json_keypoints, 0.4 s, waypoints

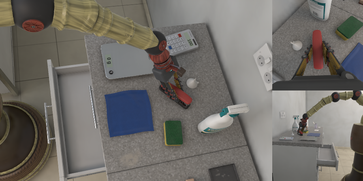R 900 -114 317, 40 -41 -82, -77 -64 -6, 34. Camera 534 -436 1315, 19 33 -92, 97 -20 12
{"arm": {"points": [851.7, -64.8, 414.7, 920.9, -96.8, 318.1, 879.6, -131.4, 315.1]}}

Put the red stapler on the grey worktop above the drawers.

{"arm": {"points": [852.2, -65.6, 415.0, 930.6, -89.3, 319.0, 870.8, -139.4, 314.3]}}
